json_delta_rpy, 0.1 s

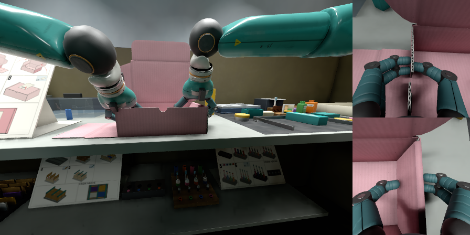R 594 -62 29, 53 1 -85, 12 -99 6, 42, tips 0 -31 129, 12 28 130, -12 28 130. L 575 162 28, 76 9 -65, 11 -99 0, 0, tips 0 8 129, 12 -7 129, -12 -7 130. Base. Head 0 12. Camera 182 0 113, 98 0 -20, 0 -100 0

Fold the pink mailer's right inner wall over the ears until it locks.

{"right": {"position": {"x": 0.7, "y": -2.0, "z": -0.5}, "rotation": {"roll": 0.1, "pitch": -0.4, "yaw": 0.1}, "grip": 0.29, "thumb": {"thumb_x": 0.0, "thumb_y": 1.0, "thumb_z": 0.2}}}
